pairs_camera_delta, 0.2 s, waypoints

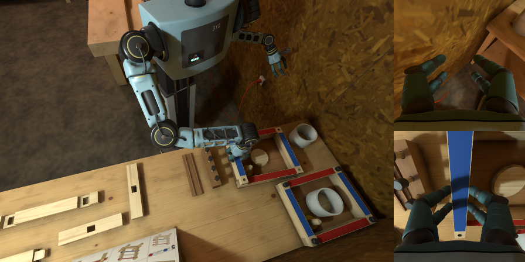R 186 120 853, -2 49 87, 98 -17 13, 25, tips 19 -19 131, 19 21 131, -19 21 131, -19 -20 131. L 526 -374 1115, 60 65 47, -45 76 -47, 48, tips 19 32 131, 19 -32 131, -19 -32 131, -19 32 131. Base. Camera 906, 4 -50 -86

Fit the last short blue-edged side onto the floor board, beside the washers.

R: position x=+0 y=+2 z=+1 rotation rx=-0.2 ry=+0.4 rz=-0.2 grip=-15 thumb thumb_x=+0 thumb_y=+10 thumb_z=-3 index index_x=+0 index_y=-17 index_z=-6 middle middle_x=+0 middle_y=-17 middle_z=-6 ring ring_x=+0 ring_y=+16 ring_z=-6 | L: position x=+0 y=+0 z=+0 rotation rx=+0.0 ry=+0.1 rz=+0.0 grip=+1 thumb thumb_x=+0 thumb_y=-1 thumb_z=+0 index index_x=+0 index_y=+0 index_z=+0 middle middle_x=+0 middle_y=+0 middle_z=+0 ring ring_x=+0 ring_y=+0 ring_z=+0 | base forward=+0 left=+0 turn_left=+0.0
